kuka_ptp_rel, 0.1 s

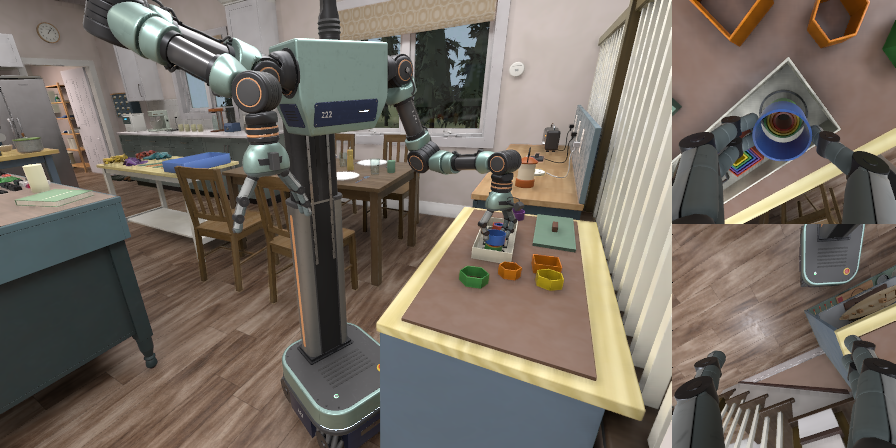R joints -19 111 130 -87 62 133, 363 -369 309, 0 0 -100, 0 100 0, 126, tips 0 -75 146, 12 74 147, -12 74 147. L joints 1 23 99 23 -99 77, 424 355 84, 0 0 -100, -28 -96 0, 53, tips 0 35 145, 12 -35 147, -12 -35 147. Torso joints 842. Base. Camera 968 -616 534, -78 51 -36, 56 82 -5

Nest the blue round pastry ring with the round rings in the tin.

R: PTP_REL {A1 0.13, A2 -0.28, A3 0.05, A4 -0.15, A5 0.26, A6 0.02}
L: PTP_REL {A1 -0.15, A2 -0.07, A3 0.02, A4 -0.08, A5 0.14, A6 0.00}
L: GRIP(38.0)
